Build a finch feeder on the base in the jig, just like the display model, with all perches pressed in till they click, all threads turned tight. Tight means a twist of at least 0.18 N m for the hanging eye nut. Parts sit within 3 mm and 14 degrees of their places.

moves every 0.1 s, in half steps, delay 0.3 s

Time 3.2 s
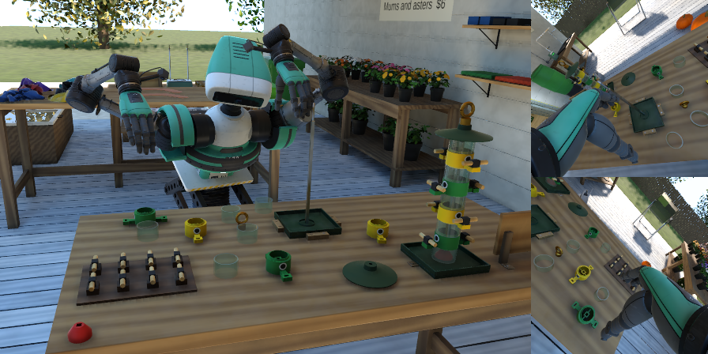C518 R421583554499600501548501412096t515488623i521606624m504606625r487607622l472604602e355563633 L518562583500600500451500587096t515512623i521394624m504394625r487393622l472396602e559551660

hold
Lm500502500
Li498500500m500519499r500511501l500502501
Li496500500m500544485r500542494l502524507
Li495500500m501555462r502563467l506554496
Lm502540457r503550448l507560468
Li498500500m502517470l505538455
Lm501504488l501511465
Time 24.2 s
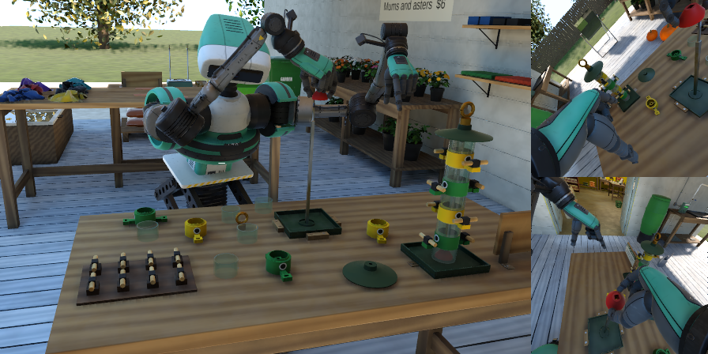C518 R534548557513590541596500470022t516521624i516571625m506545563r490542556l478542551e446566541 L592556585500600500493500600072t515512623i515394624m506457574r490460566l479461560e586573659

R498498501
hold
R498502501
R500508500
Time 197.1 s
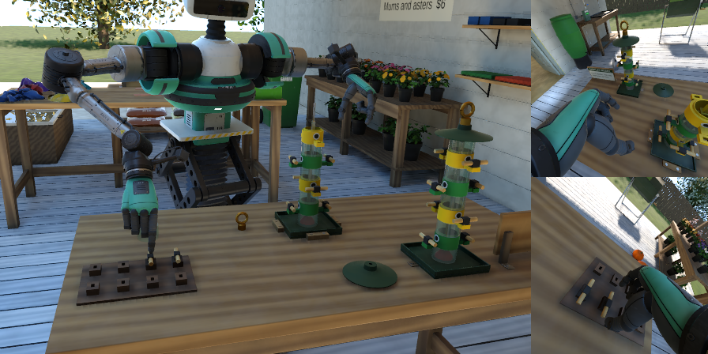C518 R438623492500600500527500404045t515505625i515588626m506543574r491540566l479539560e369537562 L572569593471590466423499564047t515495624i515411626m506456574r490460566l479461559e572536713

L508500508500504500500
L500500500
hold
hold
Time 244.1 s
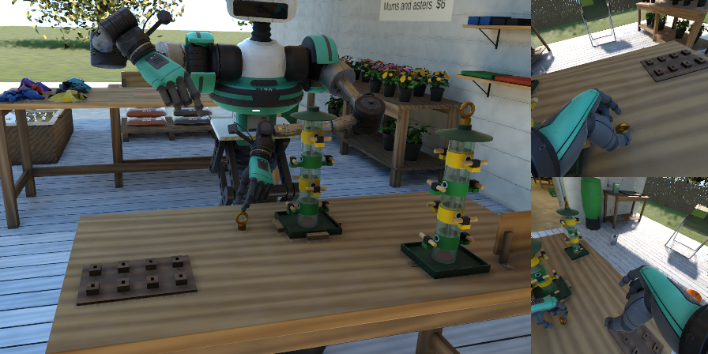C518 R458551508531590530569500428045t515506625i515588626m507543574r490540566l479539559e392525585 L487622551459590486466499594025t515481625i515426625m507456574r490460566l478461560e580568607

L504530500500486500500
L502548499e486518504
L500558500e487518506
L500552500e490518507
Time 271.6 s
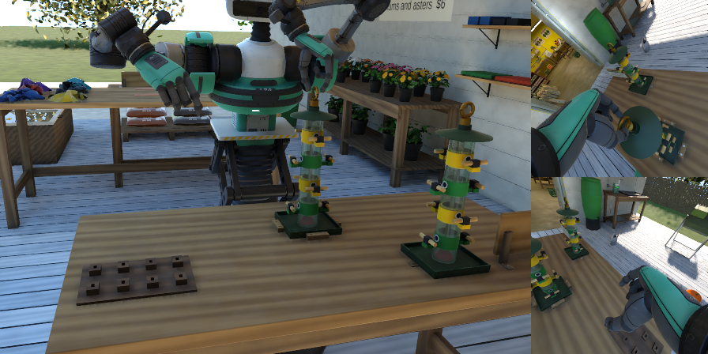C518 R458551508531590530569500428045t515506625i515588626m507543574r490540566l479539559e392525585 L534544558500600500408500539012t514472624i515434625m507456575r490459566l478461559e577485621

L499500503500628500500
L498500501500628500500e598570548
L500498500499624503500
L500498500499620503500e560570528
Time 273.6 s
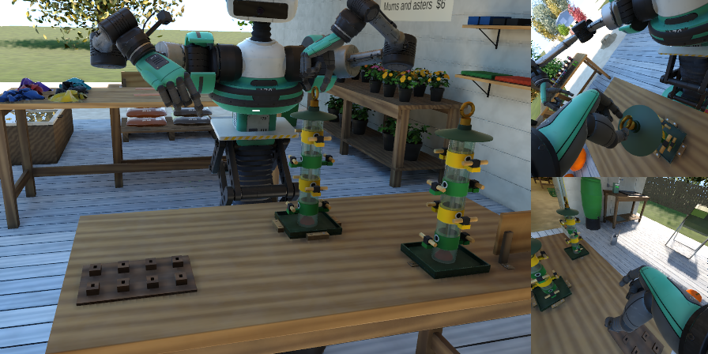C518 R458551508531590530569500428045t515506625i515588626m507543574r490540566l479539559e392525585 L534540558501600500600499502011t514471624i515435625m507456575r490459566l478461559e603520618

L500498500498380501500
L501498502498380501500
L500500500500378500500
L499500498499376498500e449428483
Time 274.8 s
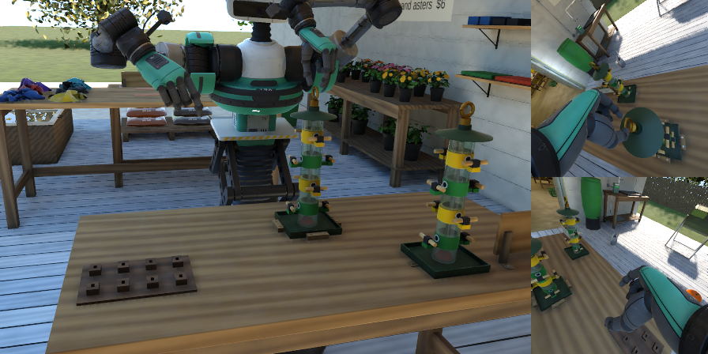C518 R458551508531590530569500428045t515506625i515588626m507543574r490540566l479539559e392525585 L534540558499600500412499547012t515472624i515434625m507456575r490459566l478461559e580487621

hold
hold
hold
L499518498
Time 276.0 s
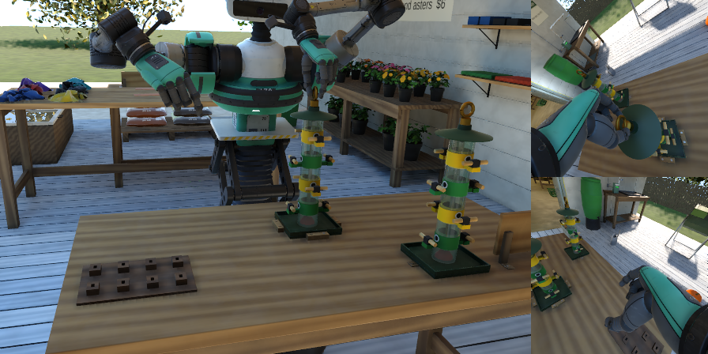C518 R458551508531590530569500428045t515506625i515588626m507543574r490540566l479539559e392525585 L534545558500600501456499590013t517473624i515433626m507456575r490459566l478461559e594492628

L500498500501618502500t497500500
L502498499499618503500t497499500i500501499e532582488
L502498499499620503500i500502499e517602460
L504498498501622502500
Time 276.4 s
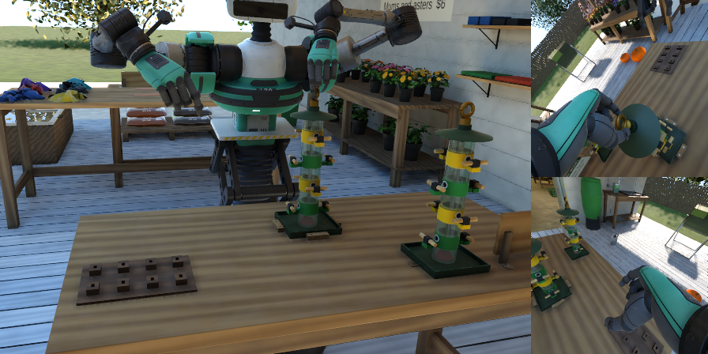C518 R458551508531590530569500428045t515506625i515588626m507543574r490540566l479539559e392525585 L533545558501600501540499592013t516473624i515433626m507456575r490459566l478461559e608506634

L502500499501624502500i500501500
L500498500501626502500
L498498501503628501500i500500501
L498498501503628501500t498498500e417500416
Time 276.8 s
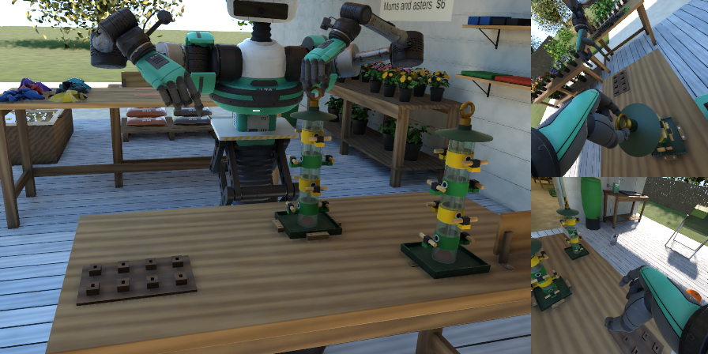C518 R458551508531590530569500428045t515506625i515588626m507543574r490540566l479539559e392525585 L534545558501600499595499530013t515473625i515435625m507456575r490459566l478461559e608522624

L498498501503626501500
L498490501502556499500e455486467
L496482502502460499500
L502472504500396500500i500500499
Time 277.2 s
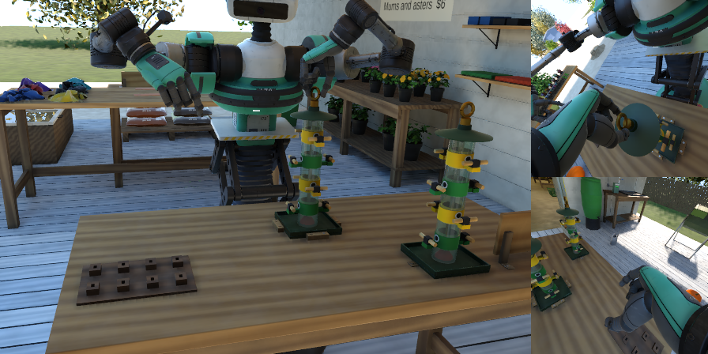C518 R458551508531590530569500428045t515506625i515588626m507543574r490540566l479539559e392525585 L534545558500600499589500454013t514473625i515433626m507456575r490459566l478461559e598525612

L504472505501378502500
L501474502501374502500t501500500
L497480499500372500500t502501500e552466578
L496488500500374500500e537458569
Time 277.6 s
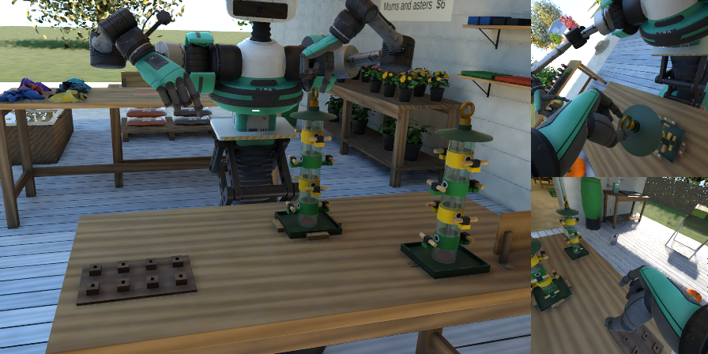C518 R458551508531590530569500428045t515506625i515588626m507543574r490540566l479539559e392525585 L534541558501600499600499493011t513471625i515434625m507456575r490459566l478461559e602522616

L498494501498378501500e520452555
L500498500498380501500
L500498500498380501500
L500500500500378500500e460434489
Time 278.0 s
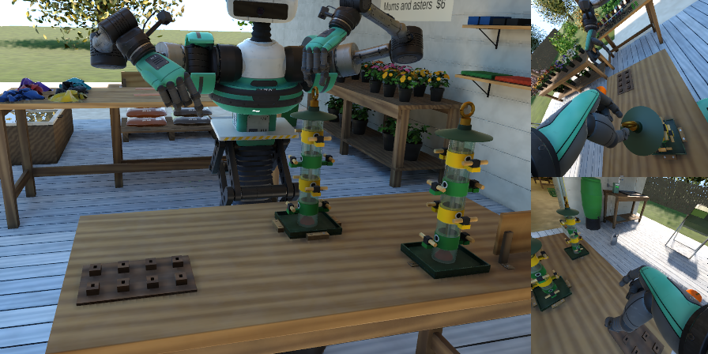C518 R458551508531590530569500428045t515506625i515588626m507543574r490540566l479539559e392525585 L534539558501600501569499573012t515472625i515434625m507456575r490459566l478461559e610515629

L499498498500376500500
L499498498499374498500e420422463
L501500497501372497500e405424459
L502504499501372497500e392436454
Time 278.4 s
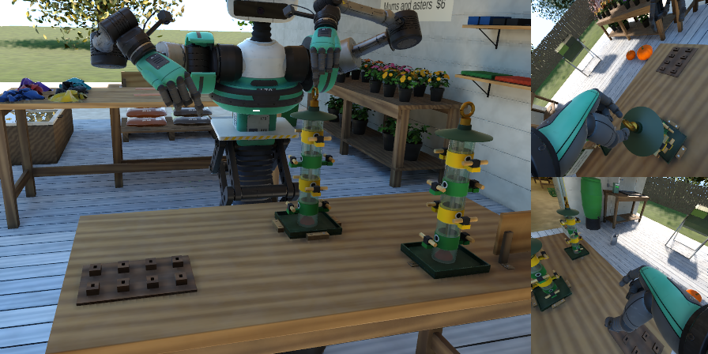C518 R458551508531590530569500428045t515506625i515588626m507543574r490540566l479539559e392525585 L534538558499600501490499600012t515472625i515434625m507456575r490459566l478461559e603502629

L501512502501374497500e381434468
L501522502501400497500e398448482
L501530502501446497500e444476488
L501532502501508497500
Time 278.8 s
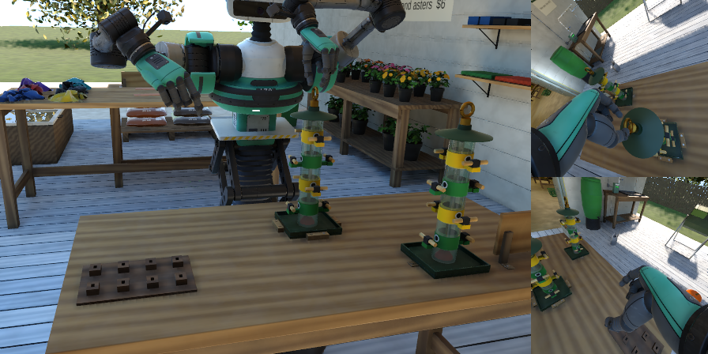C518 R458551508531590530569500428045t515506625i515588626m507543574r490540566l479539559e392525585 L534540558499600500416499555012t515472625i515434625m507456575r490459566l478461559e583488621

L503522501500572500500
L501510502501612502500
L499500503501626502500
L499498503500626500500
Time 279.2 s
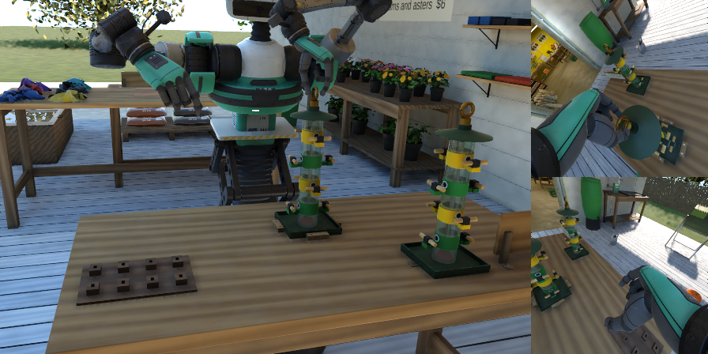C518 R458551508531590530569500428045t515506625i515588626m507543574r490540566l479539559e392525585 L534545558500600500415500553012t515472625i515434625m507456575r490459566l478461559e581487621

L499498503498626501500e594568550
L501498502498626501500t498500499
L501498502498622501500t497500499
L502496499499618503500i500502500
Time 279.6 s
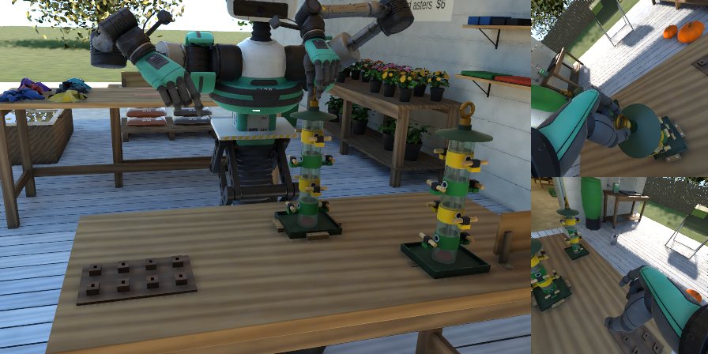C518 R458551508531590530569500428045t515506625i515588626m507543574r490540566l479539559e392525585 L533546558500600501487499599013t517473625i515433625m507456575r490459566l478461559e601498631

L501496497499616503500e523582479
L501496497499616503500e506580458
L502498499501620502500t497498500
L502498499501624502500
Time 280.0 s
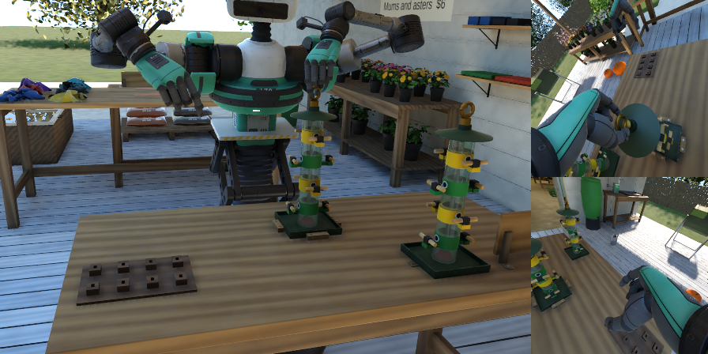C518 R458551508531590530569500428045t515506625i515588626m507543574r490540566l479539559e392525585 L533545558501600500565499576014t516474624i515434625m507456575r490459566l478461559e610513632

L500498500501628502500
L500498500501628502500t498498500i500501500e428516416
L500498500501628502500e414492420
L498496501501612502500t499498500i500501500
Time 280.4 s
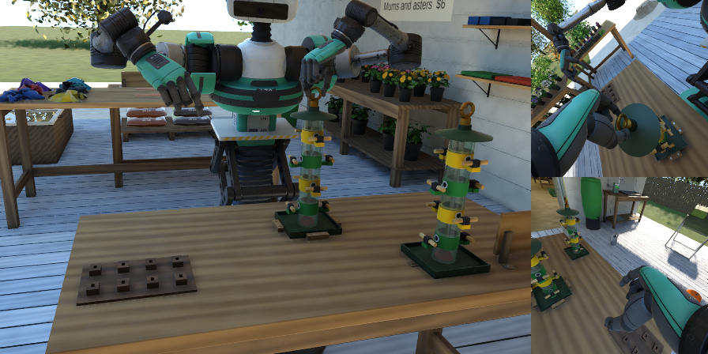C518 R458551508531590530569500428045t515506625i515588626m507543574r490540566l479539559e392525585 L534546558501600500600499500013t514473624i515434625m507456575r490459566l478461559e604523619

L498488501501552502500
L498478501502488499500
L501470502500454500500t500497499e528484525
L502470504500448500500e532484527
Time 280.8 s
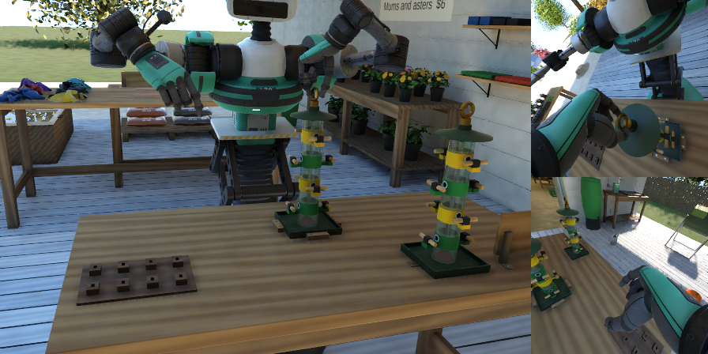C518 R458551508531590530569500428045t515506625i515588626m507543574r490540566l479539559e392525585 L533545558499600500577500437013t514473625i515434626m507456575r490459566l478461559e591523607

L501476502500446500500t501500500i500499500e535498530
L499484498500446500500t501502500e533500529
L499500498500446500500e538504536
L500508500498452501500
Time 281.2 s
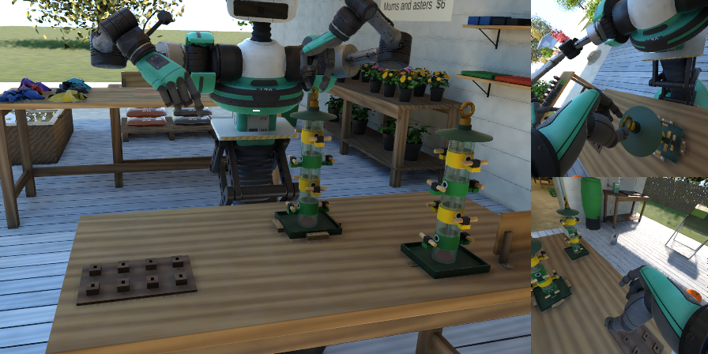C518 R458551508531590530569500428045t515506625i515588626m507543574r490540566l479539559e392525585 L534539559500600500594500467010t514470624i515434625m507456575r490459566l478461559e597520612

L501512502500470500500
hold
hold
hold
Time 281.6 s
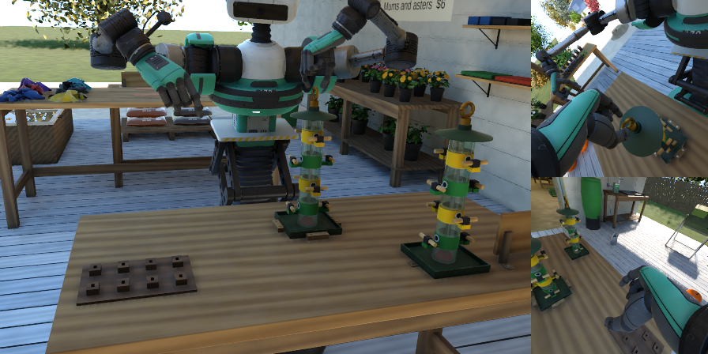C518 R458551508531590530569500428045t515506625i515588626m507543574r490540566l479539559e392526585 L534540558500600500600500499012t515472624i515434625m507456575r490459566l478461559e603521618

hold
L501500502
hold
hold
hold
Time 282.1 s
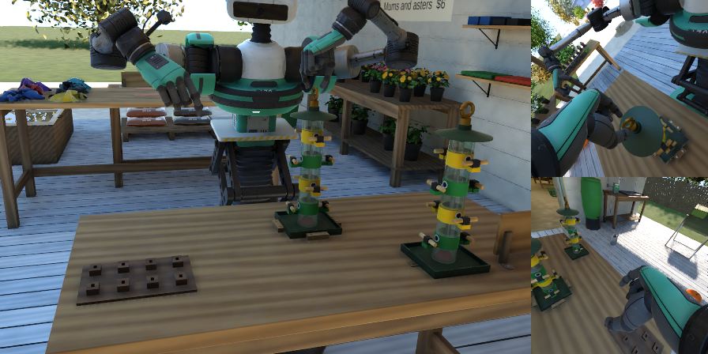C518 R458551508531590530569500428045t515506625i515588626m507543574r490540566l479539559e392526585 L534540558500600500600500499012t515472624i515434625m507456575r490459566l478461559e603521618

L500498500500494500500
L499492503500454500500
L499484503500410500500e537470560
L500486504498386501500e537460569
L500492504498382501500e524456559
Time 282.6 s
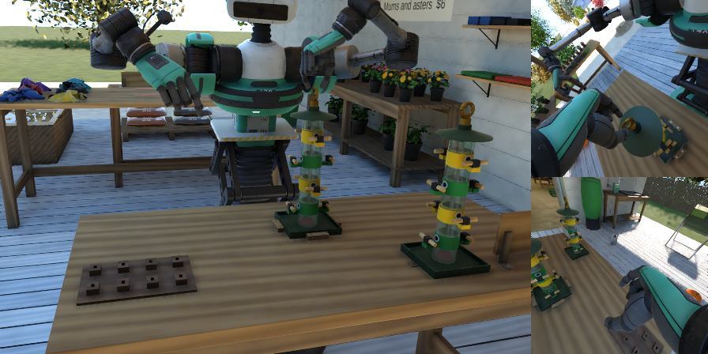C518 R458551508531590530569500428045t515506625i515588626m507543574r490540566l479539559e392526585 L534540558500600500600500504012t515472624i515434625m507456575r490459566l478461559e605520620

L499500503498382501500e509452544
L499500498498382501500
L498500496500382500500
L499500498500382500500e451432482
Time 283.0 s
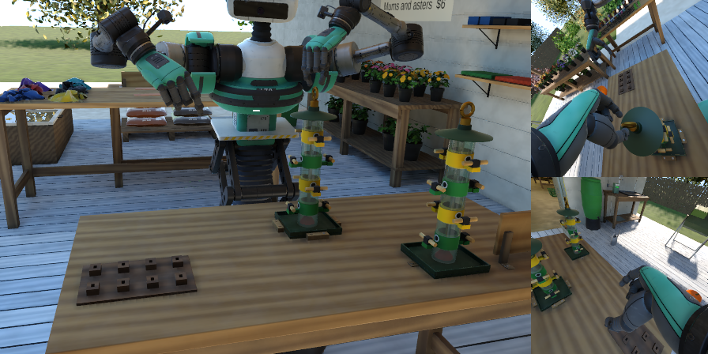C518 R458551508531590530569500428045t515506625i515588626m507543574r490540566l479539559e392525585 L534538559500600500568500573012t515472624i515434625m507456575r490459566l478461559e610511632

L500498500499382498500
L502498499499382498500e419432461
L502500499499382498500
L500502500501382497500e399448455
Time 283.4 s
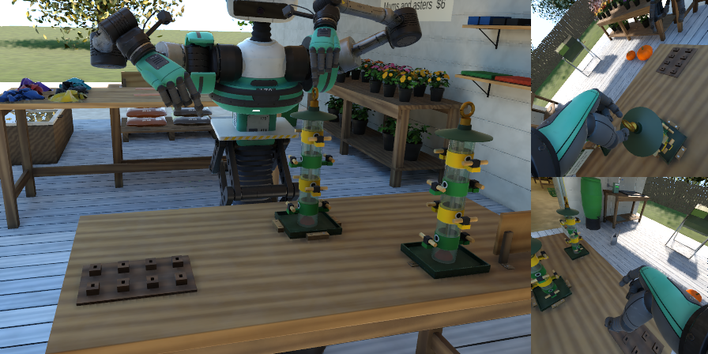C518 R458551508531590530569500428045t515506625i515588626m507543574r490540566l479539559e392525585 L534538558499600500491500600012t515472624i515434626m507456575r490459566l478461559e601499629

L499508503501382497500e389446466
L499514503501388497500e389450477
L501520502501426497500e427474484
L501526502e471496489
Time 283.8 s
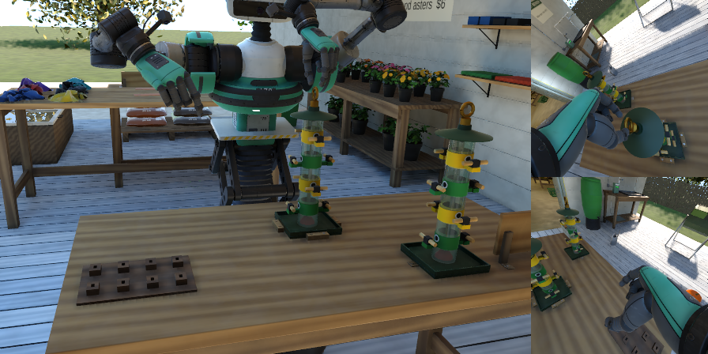C518 R458551508531590530569500428045t515506625i515588626m507543574r490540566l479539559e392525585 L534539558500600500421500561012t515472624i515434626m507456575r490459566l478461559e582487621

L503528501
L503522501t500498500i500503500
L500512500t500496500i500505500
L498504501t500496500i500505500
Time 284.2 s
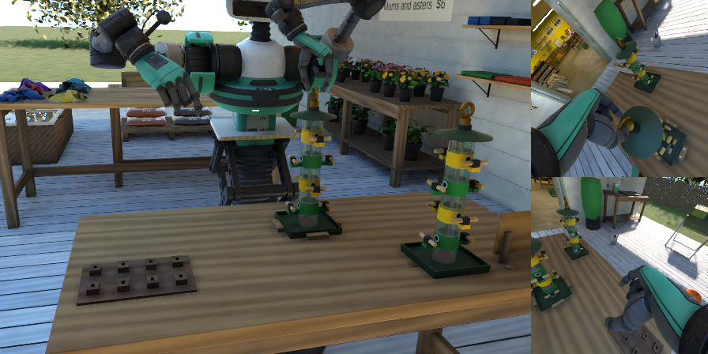C518 R458551508531590530569500428045t515506625i515588626m507543574r490540566l479539559e392525585 L534543559501600500402501522012t515472624i515434626m507456575r490459566l478461559e573485619

Lt500496500i500505500
Lt500497500i500504500
Lt500497500
Lt501491497i502511496m500500499r500500499
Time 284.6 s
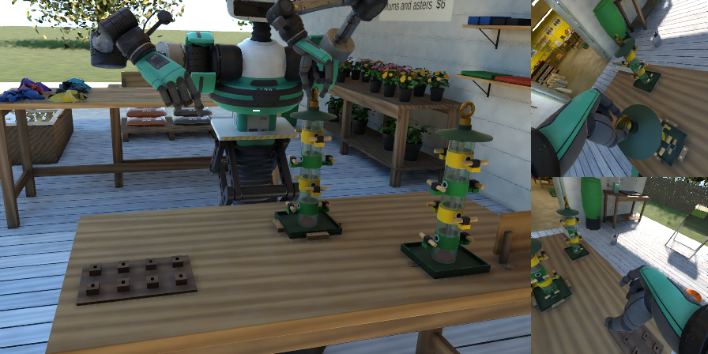C518 R458551508531590530569500428045t515506625i515588626m507543574r490540566l479539559e392525585 L534546559501600500403501522006t515469624i515438626m507456575r490459566l478461559e573485618

Lt500500501i500501500m499500500r500501500
L500500500500502500500t501495499i501505498m500500499
L500500500500520500500t501488496i502512495m500500497r500500498l501500498
L500500500500540500500t500501501i500496501m500500501r500500501l501500500
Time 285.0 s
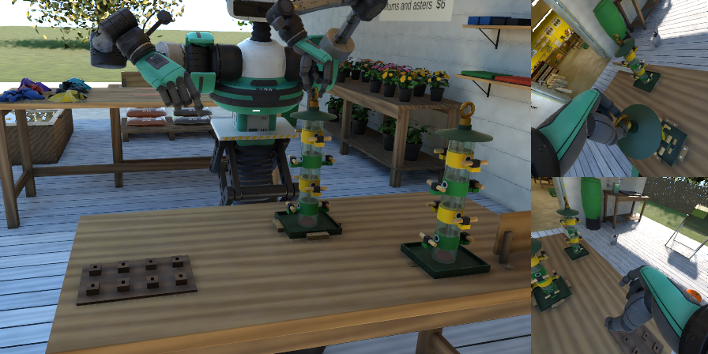C518 R458551508531590530569500428045t515506625i515588626m507543574r490540566l479539559e392525585 L534546559501600500403501523000t515462623i517447624m507456574r490459565l478461559e573485618

L500498500501552502500i499493502m500500501r500500501
L500498500501554502500
L500500500498554501500t499503500e543504527
L500500500498554501500
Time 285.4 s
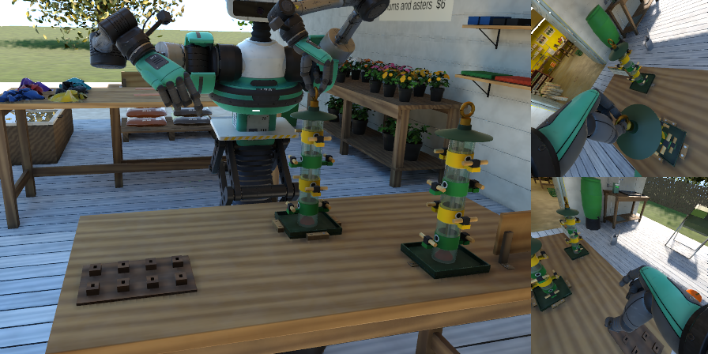C518 R458551508531590530569500428045t515506625i515588626m507543574r490540566l479539559e392525585 L534546558501600500408501540000t516461624i517446624m506456574r490460565l479461559e578486621

L498500501500554500500
L498500501500554500500i500499500
L500500500500554500500t498501500
L500500500500552500500e545522524
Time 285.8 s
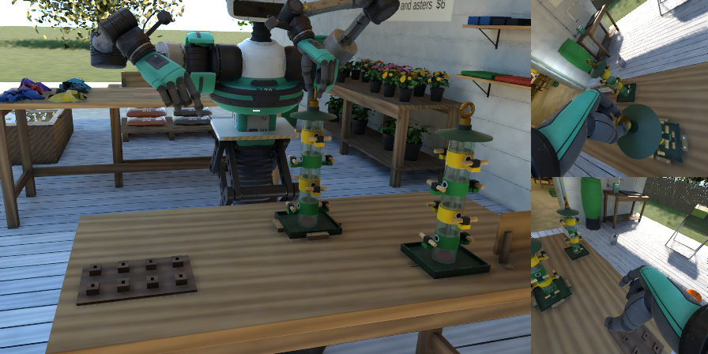C518 R458551508531590530569500428045t515506625i515588626m507543574r490540566l479539559e392525585 L534546558500600500430501572001t516465624i516441625m506456574r490460566l479461559e587488626

L498498501501552502500
L499498503501552502500i500500501
L500500500500554500500t498500500
L500500500498554501500e536528521
